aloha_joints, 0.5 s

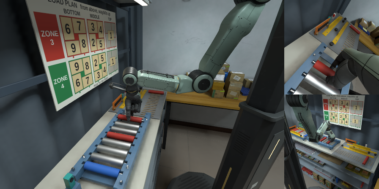R joints -69 17 84 -17 -106 105, 296 454 934, -26 22 -94, 72 -60 -34, 12, tips 19 34 149, 21 77 150, 8 54 76, -14 52 68. Torso joints 828. Base. Camera -343 676 1385, 83 -38 -41, -41 -91 2
[-1.211, 0.290, 1.473, -0.293, -1.852, 1.840, 0.11, 0.019, 0.034, 0.149, 0.021, 0.077, 0.150, 0.008, 0.054, 0.076, -0.014, 0.052, 0.068, 0.828, 0.000, 0.000, 0.000]

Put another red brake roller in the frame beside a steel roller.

[-1.211, 0.286, 1.426, -0.290, -1.801, 1.855, 0.00, 0.021, 0.051, 0.144, 0.024, 0.060, 0.145, 0.008, 0.054, 0.076, -0.014, 0.052, 0.068, 0.828, 0.000, 0.000, 0.000]
